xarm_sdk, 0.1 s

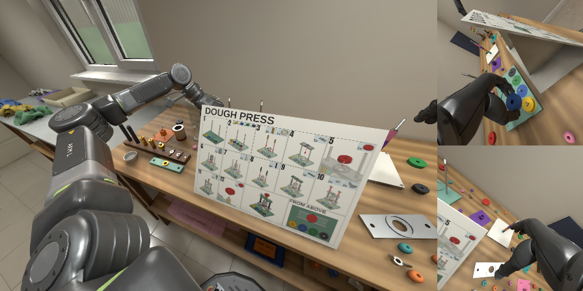R 519 -100 274, 0 0 -100, 96 26 0, 96, tips 15 -12 123, 21 106 124, 4 106 125, -13 107 122, -28 104 102. L 479 402 118, 17 4 -98, -22 98 0, 37, tips 16 -18 125, 24 -70 125, 6 -71 125, -10 -43 56, -22 -42 51. Base. Head 40 36. Camera 133 58 465, 53 52 -67, 64 -77 -9
right.set_servo_cartesian([518.5, -99.6, 274.3, -179.9, 0.2, 105.3])
right.set_gripper_position(850)
right.move_thumb(14.9, -12.0, 123.1)
right.move_index(21.1, 105.7, 124.2)
right.move_middle(4.0, 106.3, 125.3)
right.move_ring(-12.5, 106.7, 121.6)
right.move_little(-28.1, 104.4, 102.2)
left.set_servo_cartesian([478.7, 402.5, 118.0, -180.0, 10.0, -167.5])
left.set_gripper_position(332)
left.move_thumb(15.9, -18.1, 124.5)
left.move_index(23.7, -70.0, 125.2)
left.move_middle(6.5, -71.1, 124.9)
left.move_ring(-10.4, -43.2, 55.6)
left.move_little(-21.9, -42.1, 51.1)
base.move(0.0, 0.0, 0.0)
head.move(40.0, 36.1)

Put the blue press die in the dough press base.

right.set_servo_cartesian([518.4, -99.9, 273.4, -179.9, 0.1, 105.3])
left.set_servo_cartesian([485.3, 386.7, 102.6, -179.9, 9.9, -178.0])
left.set_gripper_position(196)
left.move_thumb(17.0, -33.0, 122.2)
left.move_index(22.6, -62.3, 123.3)
left.move_middle(6.5, -65.3, 123.0)
left.move_ring(-10.5, -43.5, 55.2)
left.move_little(-21.3, -41.3, 51.8)
base.move(0.0, -0.2, 0.0)
head.move(39.9, 36.1)
